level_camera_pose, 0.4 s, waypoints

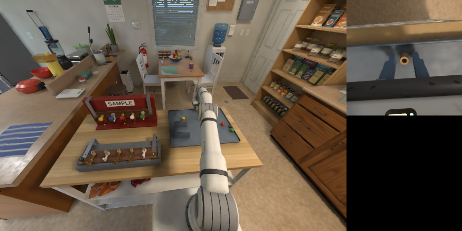R 225 705 838, -1 100 6, 99 0 11, 32. Base. Camera 731, 0 68 73, 100 0 0
R556676459499600506599500511032 B500500500

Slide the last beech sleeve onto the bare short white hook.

R556677459500600506599500511032
